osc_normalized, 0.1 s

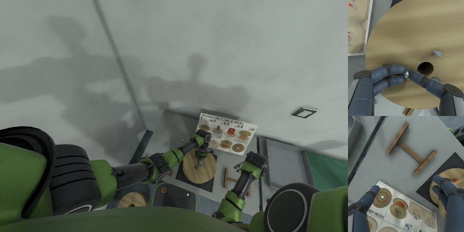R 352 -422 188, 0 0 -100, -56 83 0, 112, tips 0 -65 145, 12 64 147, -12 64 147. L 371 -130 118, 0 0 -100, -99 -14 0, 9, tips 0 14 129, 12 -12 131, -12 -11 131. Base. Camera 103 9 1033, 55 9 -83, 15 -99 0

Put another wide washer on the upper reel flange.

[0.000, 0.000, 0.000, 0.000, 0.000, 0.000, -0.78, 0.000, 0.000, 0.000, 0.000, 0.000, 0.000, 0.000, 0.000, 0.000, 0.000, 0.000, 0.000, 0.000, 0.000, 0.000, 1.00, 0.000, 0.000, 0.000, 0.000, 0.000, 0.000, 0.000, 0.000, 0.000, 0.000, 0.000, 0.000]
